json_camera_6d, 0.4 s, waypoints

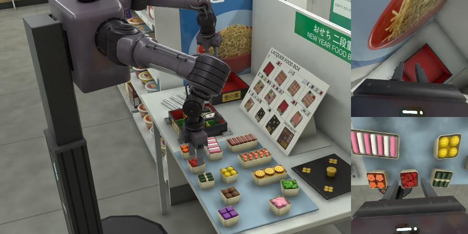R 73 142 1582, 6 87 50, 37 44 -82, 60. L 175 -294 2113, 20 67 72, 89 18 -42, 30. Base. Camera 980, -6 -87 -50
{"right": {"position": [0.073, 0.142, 1.582], "rotation": [0.928, -0.231, 0.291, 0.367, 0.442, -0.818], "gripper": 0.060}, "left": {"position": [0.175, -0.294, 2.113], "rotation": [0.408, -0.724, 0.556, 0.891, 0.182, -0.417], "gripper": 0.030}, "base": [0.000, 0.000, 0.000]}

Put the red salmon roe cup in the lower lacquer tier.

{"right": {"position": [0.075, 0.154, 1.588], "rotation": [0.929, -0.232, 0.290, 0.366, 0.443, -0.819], "gripper": 0.060}, "left": {"position": [0.175, -0.294, 2.113], "rotation": [0.408, -0.724, 0.556, 0.891, 0.181, -0.417], "gripper": 0.030}, "base": [0.000, 0.000, 0.000]}
